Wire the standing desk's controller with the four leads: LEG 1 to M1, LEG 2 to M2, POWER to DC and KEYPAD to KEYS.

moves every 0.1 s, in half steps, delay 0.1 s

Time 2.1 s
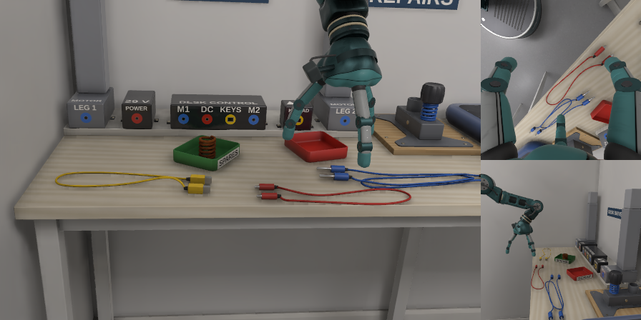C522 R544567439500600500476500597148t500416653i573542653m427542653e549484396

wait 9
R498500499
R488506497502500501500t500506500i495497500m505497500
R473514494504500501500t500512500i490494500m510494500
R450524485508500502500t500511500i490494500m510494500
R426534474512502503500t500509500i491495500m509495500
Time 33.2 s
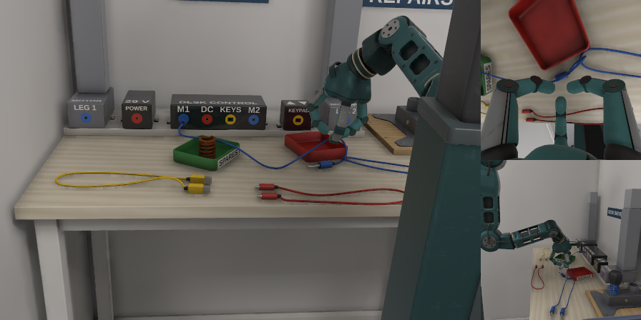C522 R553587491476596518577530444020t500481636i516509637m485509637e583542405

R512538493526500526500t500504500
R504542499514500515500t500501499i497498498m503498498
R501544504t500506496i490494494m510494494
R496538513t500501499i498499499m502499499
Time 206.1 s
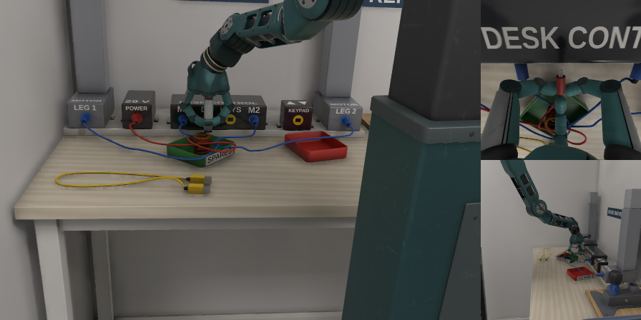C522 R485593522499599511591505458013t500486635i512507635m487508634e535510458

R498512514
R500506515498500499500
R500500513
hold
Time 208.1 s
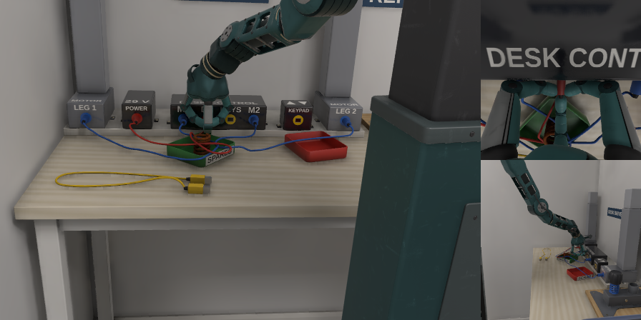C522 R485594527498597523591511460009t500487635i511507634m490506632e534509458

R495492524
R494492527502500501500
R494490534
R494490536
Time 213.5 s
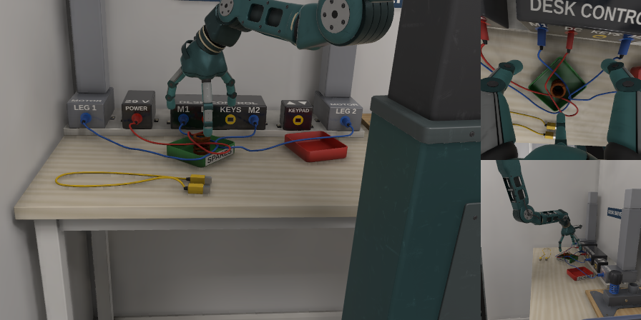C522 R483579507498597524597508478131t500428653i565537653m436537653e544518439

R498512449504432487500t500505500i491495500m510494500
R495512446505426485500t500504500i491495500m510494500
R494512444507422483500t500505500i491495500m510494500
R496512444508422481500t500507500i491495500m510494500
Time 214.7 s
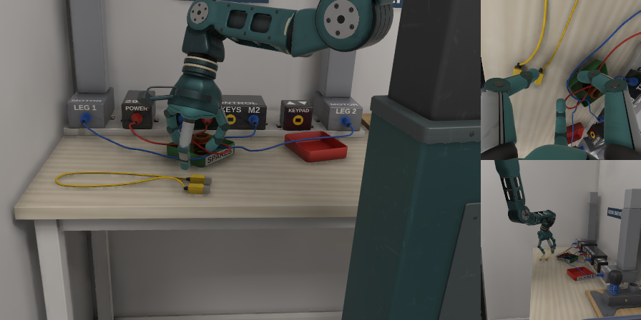C522 R481587471491594532503468595059t500455653i531518653m472516653e541518433

R496510449508434479500t500513500i489493500m511494500
R496508457508444481500t500513500i489494500m505497500
R496506470506458487500t500513500i494497500m505497500
R497504480504472493500t500513499i496498499
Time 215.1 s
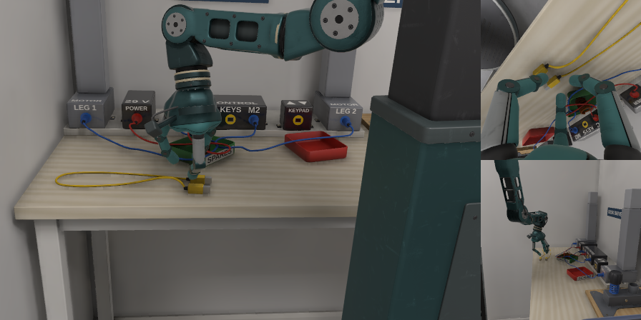C522 R480588461489593534458465584032t500472653i519511653m481511653e539518431

R500502492501488496500t500509496i487492494m513492494
Rt500502500i498499500m501500500
R500500500500500500500t500504499i494497498m505497498
Rt500513495i487493492m513493492
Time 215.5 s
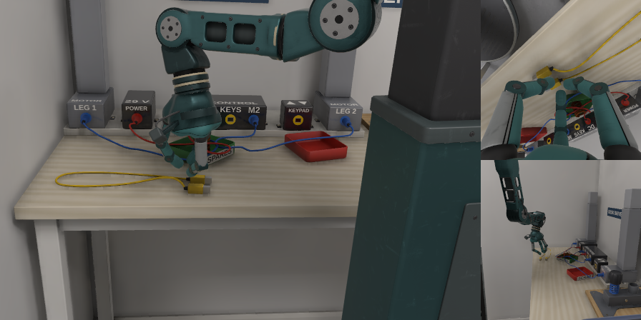C522 R480589460489593534453465581018t500479652i513508651m487508651e538518431

R500500500498500499500t500501501i504502501m496502501
R499504498488502497500
R499510496479502494500m490506505
R499516496466502488500
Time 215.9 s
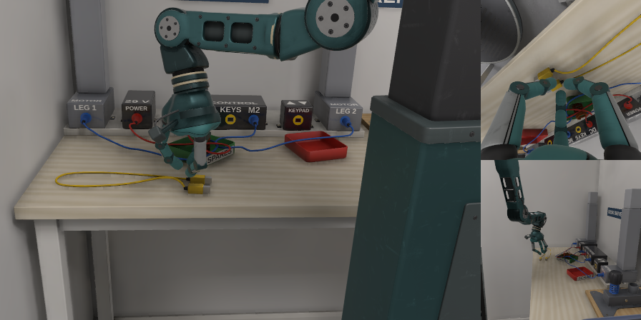C522 R480590459491596526453473584020t500481652i516509652m485509652e536517433

R500520494458502486500
R498524493465502490500
R500530494477502493500
R501528496488502497500
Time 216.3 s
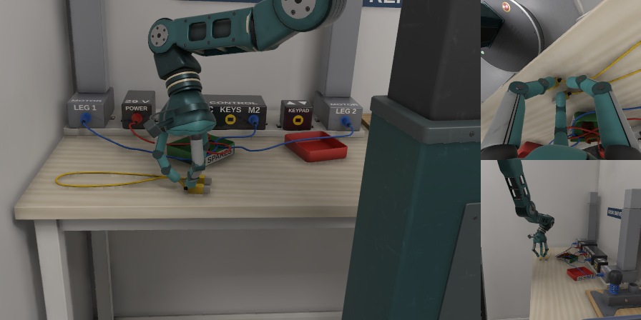C522 R480596457500600502453498588023t500480653i517510652m483510652e525512442

R501522498t500503500i498499500m502499500
Rt500505500i496498500m504498500
hold
Rt500507497i492496496m508495496
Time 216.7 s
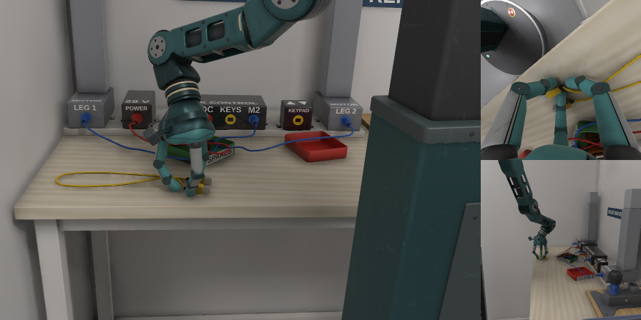C522 R480598457500600500453500588017t500484653i514508652m485509653e522510443

Rt500516491i481489488m520488487
Rt500523486i474485481m528484480
R501502498t500520489i478487485m525486483
R501500490t500518491i482490489m522487486
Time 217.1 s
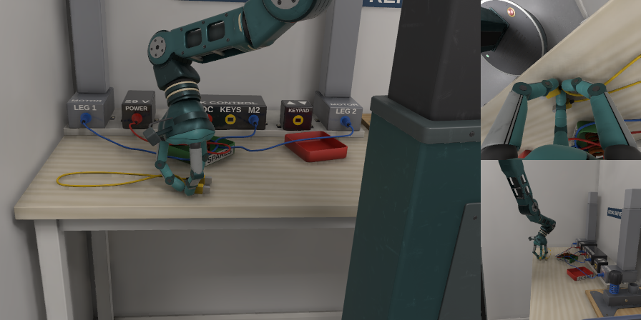C522 R480598457500600500453500588009t500486651i509505649m488507651e522510443

R502498480t500515493i486492492m518489489
R501498484t500510495i491495495m513492493
Rt500501499i501500500m503498498
Rt500495500i507504502m496502500
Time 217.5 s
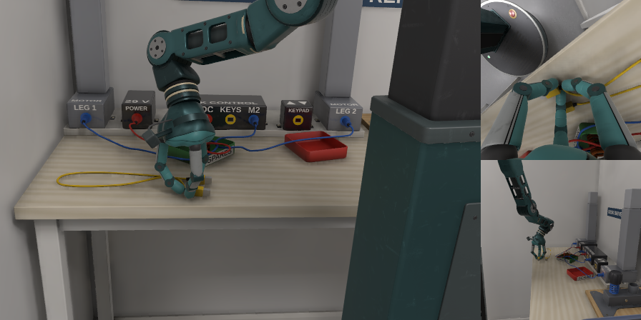C522 R480598454500600500453500588011t500485652i510506650m487508652e524511441

Rt500495500i508505502m495503501
Rt500495500i508504502
Ri504502501
R499492496502500501500t500499500i501500500
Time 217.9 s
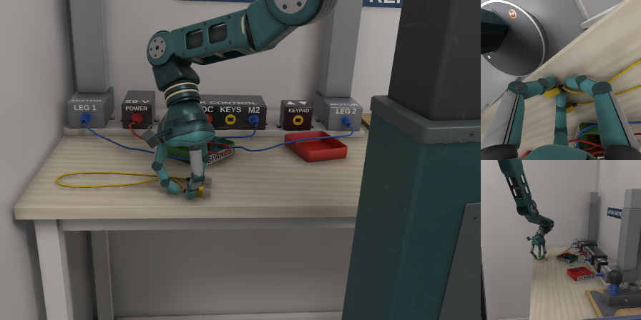C522 R480598454500600500453500588025t500479652i518510652m483510652e524511441

R498484491504498501500t500501500
R499484483515498505500m501500500
R501486475527498508500
R501486467535498510500
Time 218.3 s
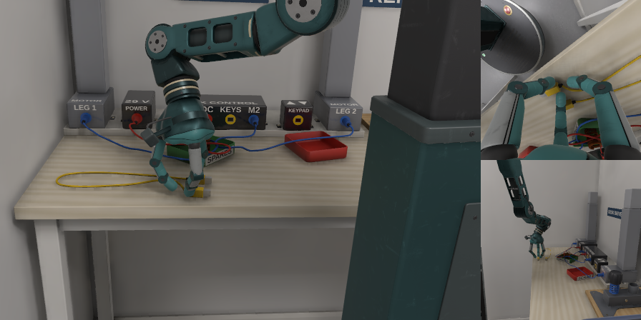C522 R480595451497599511452488587024t500480652i518510652m483510653e531515435

R500484465536498511500
R500486471530498511500
R499492481521500508500
R500496494510500503500
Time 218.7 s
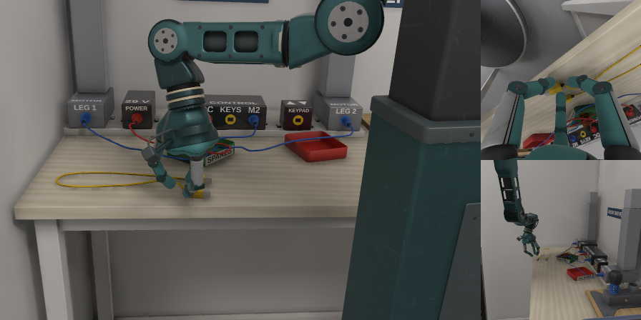C522 R480592445490594533453466581024t500480652i518510652m483510653e540519427

R498500499
hold
R500500500
R502500501
R503506511500504500500
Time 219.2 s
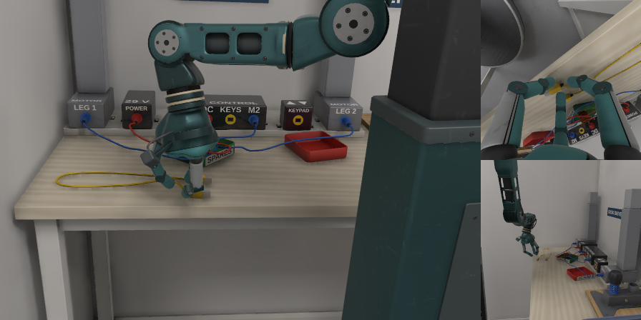C522 R479592445489593534453465581024t500480652i518510652m483510653e541519427

R502512521500508500500
R501514523499508502500
R503514520499506502500
R503514511500504500500
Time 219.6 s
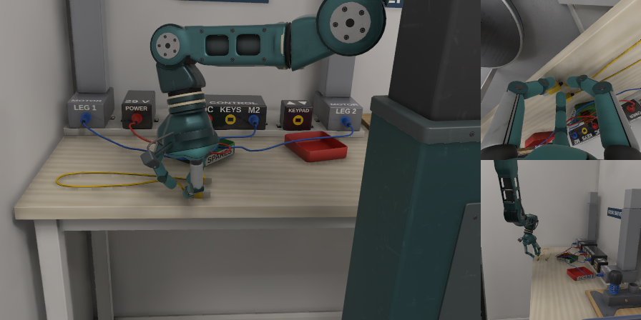C522 R480594449491593535457465583024t500480652i518510652m483510653e540519428

R501512504
R501508504496500501500
R501504511491500502500
R502504513485500502500
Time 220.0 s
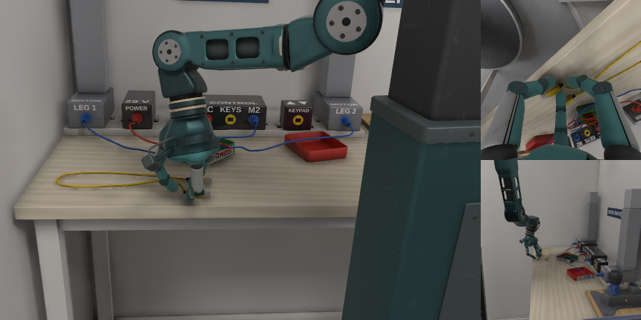C522 R480596451491594533459466585023t500480652i518510652m483510652e539518429

R502504513481500501500
R500504513479500500500
R501506511478500498500t500501500i498499500
R500504513479502494500t500502499i496498498m504498498
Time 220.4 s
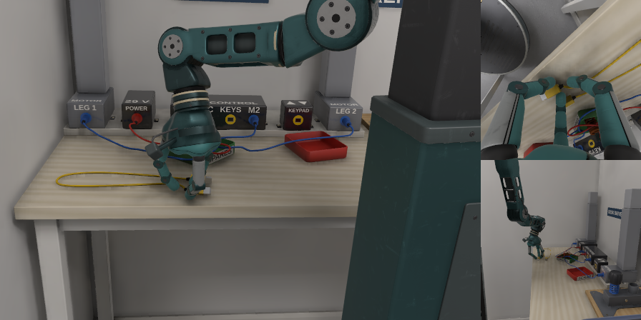C522 R480597454490598519459478588024t500480652i518510652m483510653e536517433

R500504515480502490500t500505498i492496497m508495496
R500504515479500487500t500506497i492495496m509495495
R499504512481500488500t500507498i493496497m509495496
R498502506487502494500t500507497i495497497
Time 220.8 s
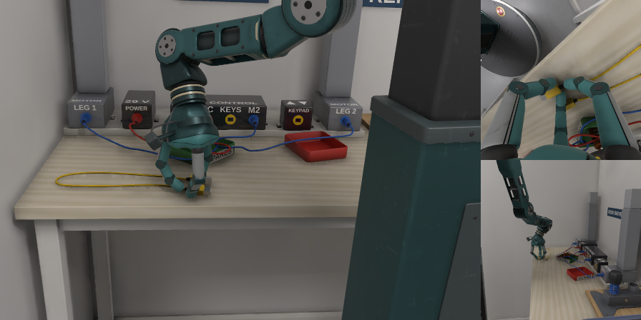C522 R481598456498600504458496591015t500483651i511506649m486508651e526512441

R499500502t500507497i495497497m510494495
R502498501500500500500t500509496i493496496m512493494
hold
R500500500t500507497i496497498m510494495
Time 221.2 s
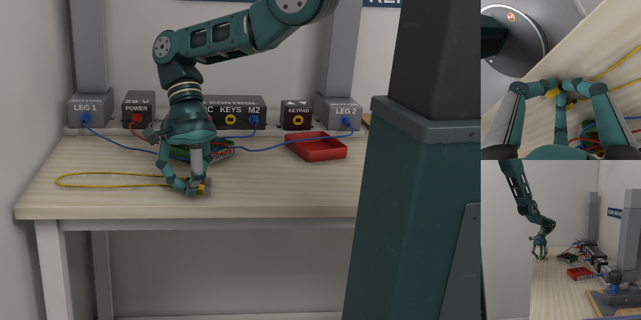C522 R481598456500600500459500591013t500483651i510506649m486508651e525512442

hold
hold
hold
hold
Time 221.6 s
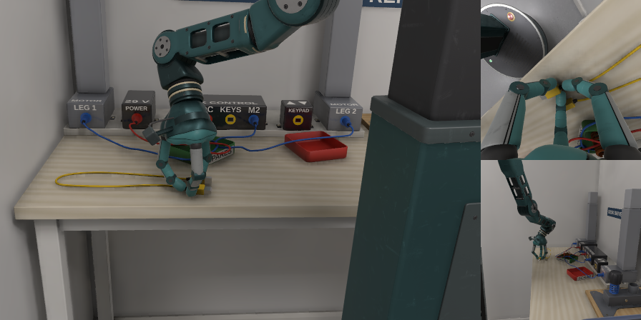C522 R481598456500600500459500591013t500483651i510506649m486508651e525512442

R502484501
R504470501501500502500
R507466504510496509500
R512464508518492518500
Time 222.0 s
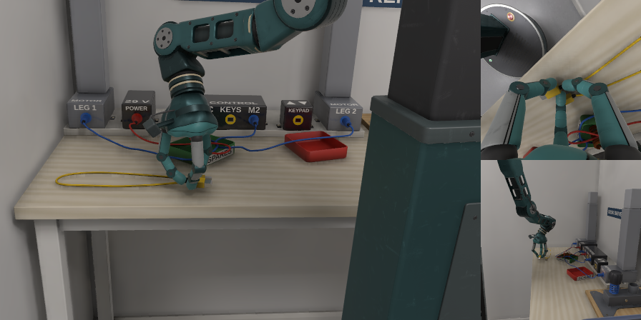C522 R481593457496600503458496591013t500483651i510506649m486508651e530514439

R521458514526486524500t500508497i494497497m511494495
R529452523531480528500t500509496i493496496m512493493
R537446536536472527500t500510495i491495495m514492492
R548446550537466521500t500511495i491495495m515491492
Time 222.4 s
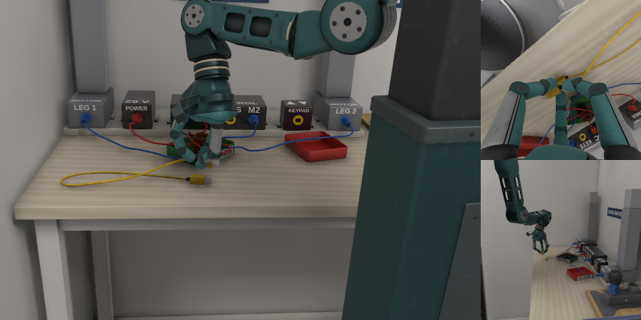C522 R487583463475594522448467579013t500484651i510506649m486508651e548520429

R559458563534460512500
R564470573529458500500i491495495
R565482577524456488500
R567492578518454480500
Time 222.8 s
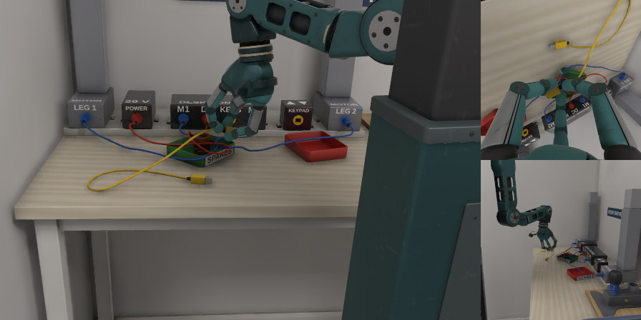C522 R500575478463587532428452550012t500484651i509505649m486508652e557521424

R566496580514452475500
R565498582511452470500
R565500582506452466500
R568500581504452466500
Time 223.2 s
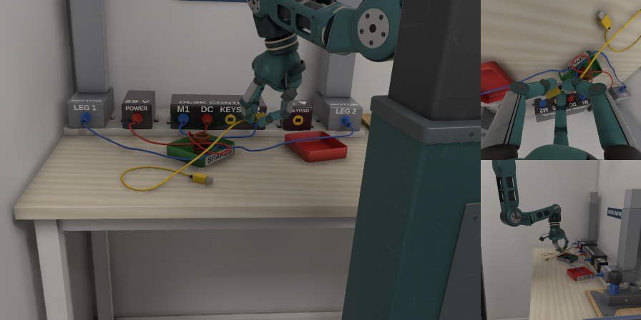C522 R515575495471592526407466516012t500484651i509505649m486508652e553520429

R568506581501450467500
R565512582499448468500
R562520579496448470500
R560528574494450471500
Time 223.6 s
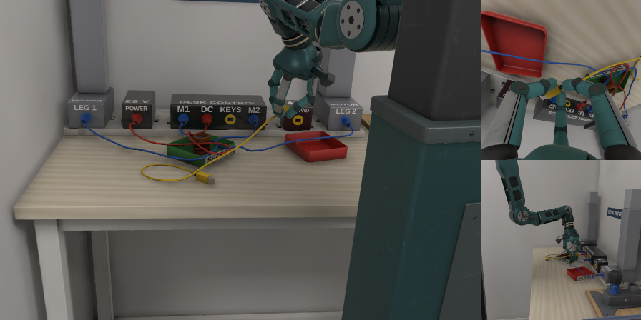C522 R530577512485598516403488479012t500484651i509505649m486508652e550519439

R548536562491456474500
R537540551490460478500
R525536536489466480500
R515530525491474483500
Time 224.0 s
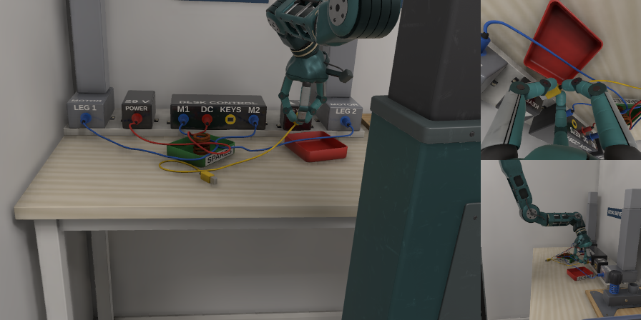C522 R539586522499600504413501451012t500484651i509505649m486508652e548516450

R508520515492482485500
R504512507493488488500
R501506504496494493500t500509496i493496496m513493493
Rt500507498i495497498m510494495
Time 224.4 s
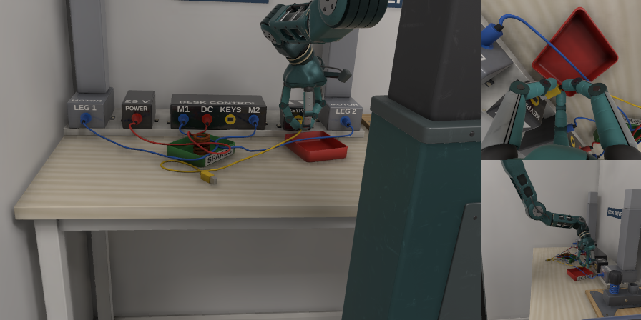C522 R541589524508600499419506442012t500484651i509505649m486508652e545513456

Rt500507497
Rt500508497
Rm511494494
hold
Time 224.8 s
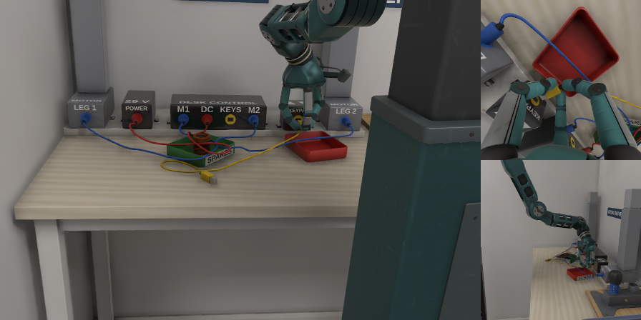C522 R541589525508600499419506442013t500483652i510506650m486508652e545513456

R499502504496500501500
R497502512492502500500
R497500518492502500500
R497500518
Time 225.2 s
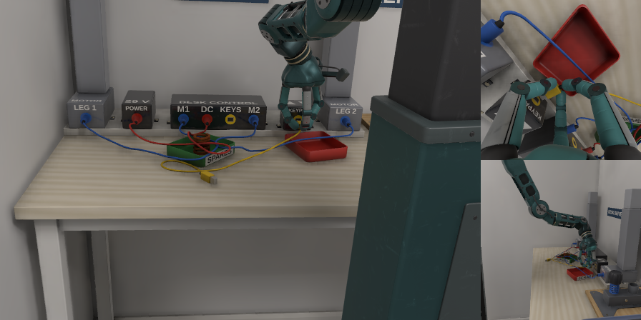C522 R540589526508600495418503442013t500483652i510506650m486508652e543510461

R497500516
R499500512
R499498512t500509496i493496496m512493494
Rt500510496i491495495m514492493
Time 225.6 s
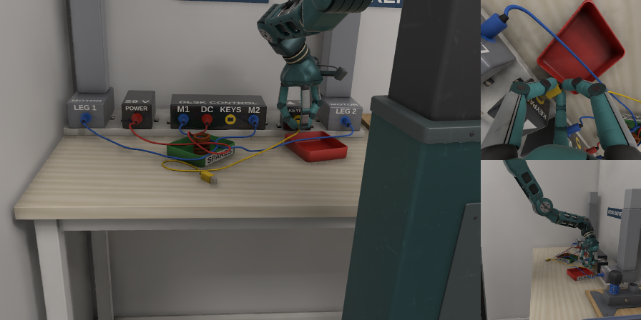C522 R540589528508599493418503442013t500484652i510506650m486508652e542508465

Rt500512495i490494494m515491492
Rt500512494i489494493m516491490
Rt500513494
R499496512t500521489i479488485m526485482
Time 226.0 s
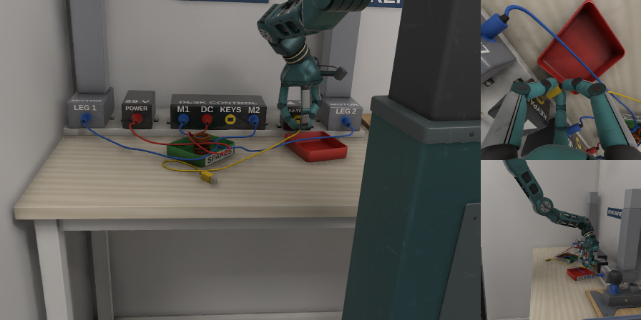C522 R540590528508599493418503442012t500484652i510506650m487508652e543508465

R497496516506500502500t500530480i469482472m536479468
R496496520508500502500t500532478i468481470m538478465
R495494524510500501500i470483472
R495492530512500501500
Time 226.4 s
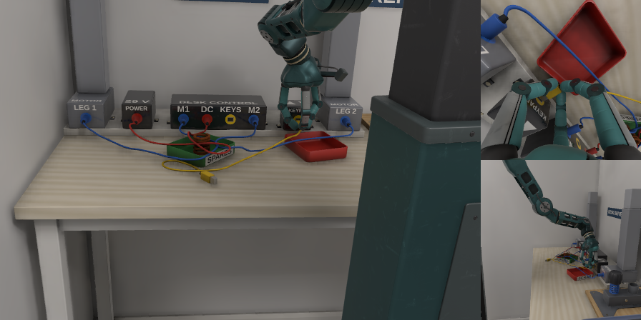C522 R540590528508600495418504442009t500485651i507504648m487507652e543509464

R494490534512500501500
R493488538512500501500
R493488539512500501500
R491486543512500503500
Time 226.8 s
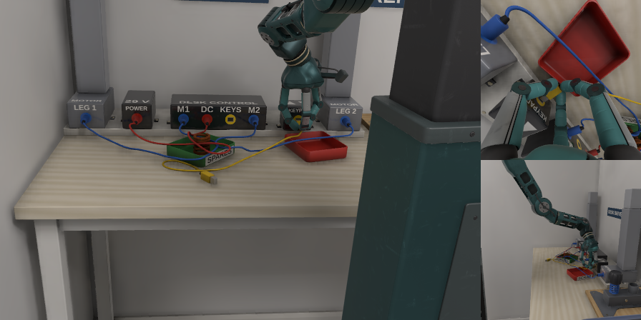C522 R541591528509600497419506442009t500485651i507504648m487507652e543509463

R490484547512500503500
R489484551
R488482555
R489482559
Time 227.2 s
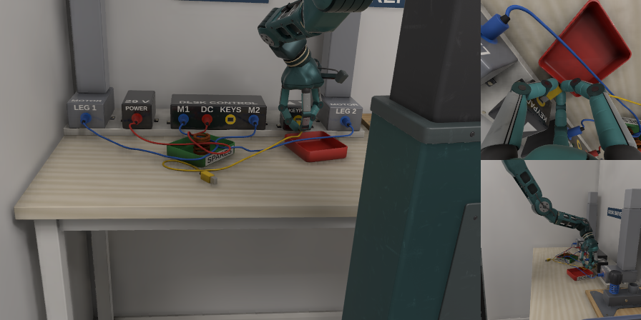C522 R541591528509600497419506442009t500485651i508504649m487507652e542508465

R488482563
R498506506498500499500
hold
hold
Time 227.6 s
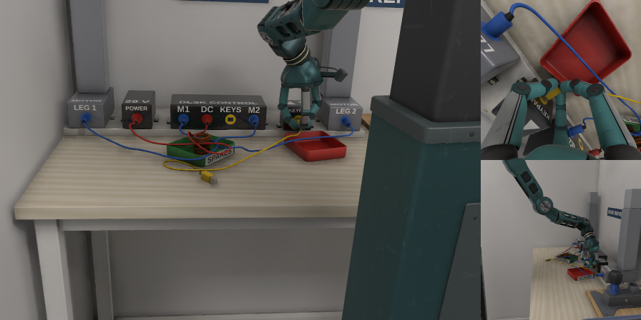C522 R541591529509599496419505442008t500486651i506503648m487507652e542508465

hold
hold
hold
Rt500530480i473484473m537479467
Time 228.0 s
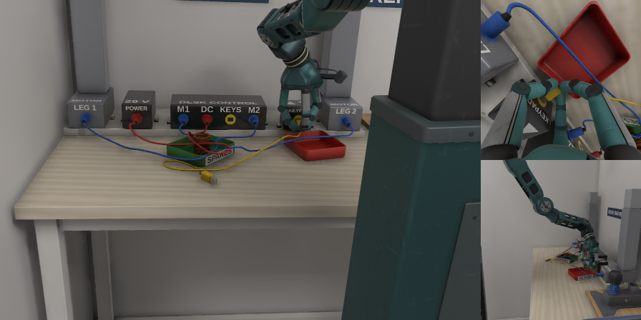C522 R541591529509600497419505442008t500485651i506503648m487507652e542508465

R501502504t500525485i478487481m532482475
R500498506499498504500t500529481i474485475m536479469
R501496511498498508500t500532478i471483470m539478464
R500496515499498502500t500533477i469482468m540477461
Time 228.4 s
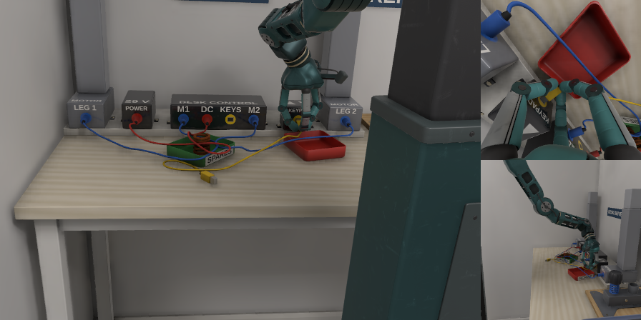C522 R541591530506600495419502441008t500486651i506503648m487508652e543508465

R497498516504500495500
R496500522509502492500
R494504527509502492500
R495504532504504499500
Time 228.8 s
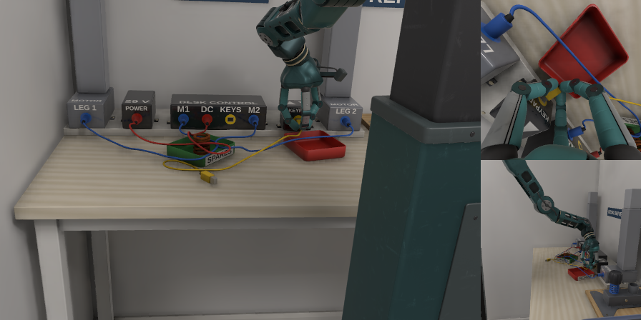C522 R541591529512599496419507442008t500486651i506504648m487507652e541506467

R496502536502504507500
R496500541501502511500
R495500544503500509500
R495500546508498502500
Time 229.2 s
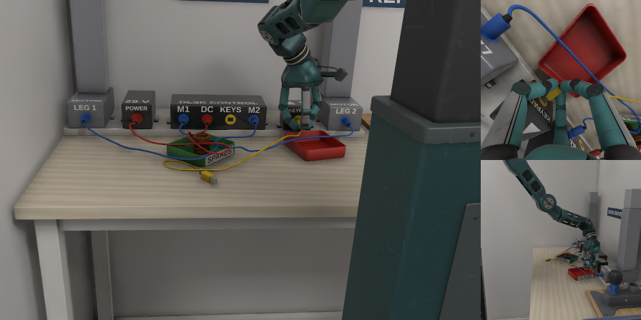C522 R541591530507599491418501443008t500486651i507504648m487508652e541504471

R494500550511496497500
R499508510498502501500
hold
R500508513
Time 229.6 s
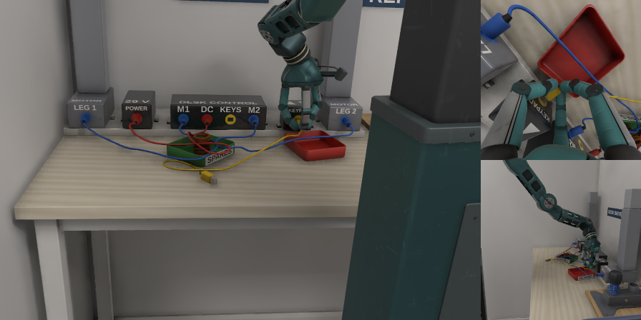C522 R541591529508599489418500443008t500486651i506503648m487508652e541504471

R500506513504500501500
hold
hold
R499504512t500531479i471483472m538478465
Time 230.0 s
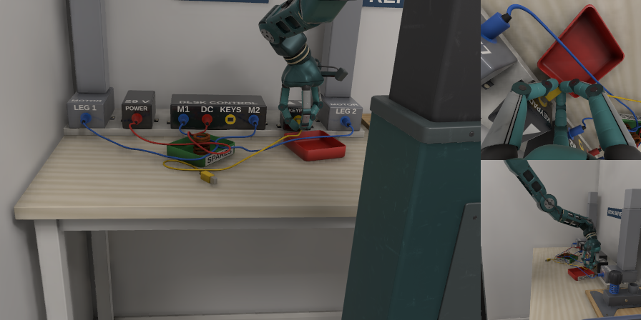C522 R541591529508599489418500442008t500486651i506503648m487508652e542504470

R497502510t500526484i476486479m533481473
Rt500521488i481489485m528484479
R498502508t500519490i484491488m525485483
R496500507506500502500t500517491i487492490m523487485
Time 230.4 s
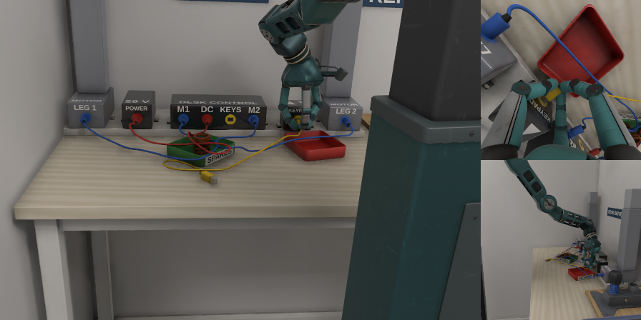C522 R541590529508599490418500443008t500485651i506503648m487508652e542505469

R496498505508500500500t500516492i488493491m521488486
R496496505510500501500t500515493i490494493m520488488
R494494505510500501500t500514493m519489488
R495494503508500500500i491495494m519489489
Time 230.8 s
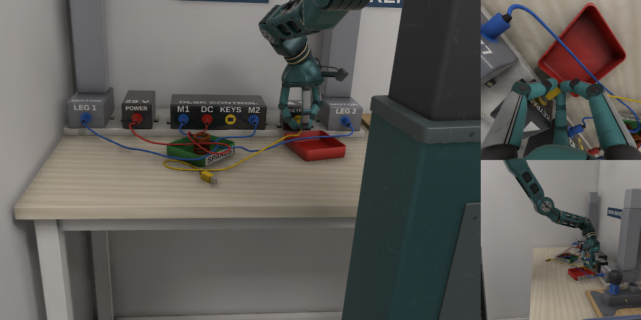C522 R541590529507600495418503443009t500485652i506504648m486508652e543508464

R495494503508500502500t500513493m518489489
R497494503506500502500i492495495m518490489
Ri493496495
Rm517490489
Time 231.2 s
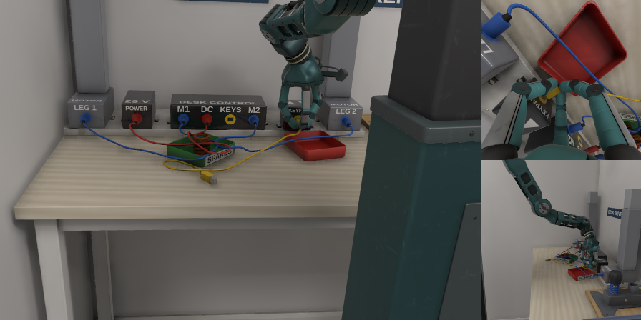C522 R540589529507600498418504443009t500484652i506503648m486508652e543510462

Ri493496496m517490490
hold
R496496505498500499500
R498494508492500500500
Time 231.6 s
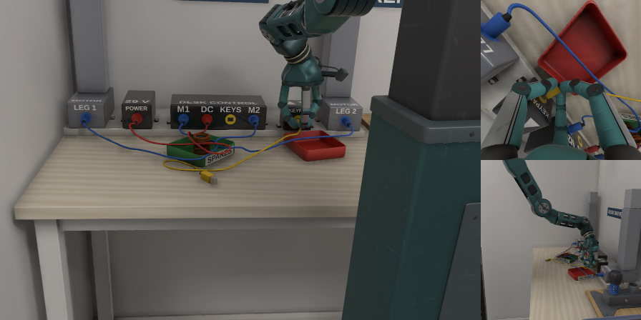C522 R540589529507600497418504443009t500484652i506504648m486508652e543509463

R497492510490500499500
R497492510492500500500
R497492512492500500500
R496492513494498500500
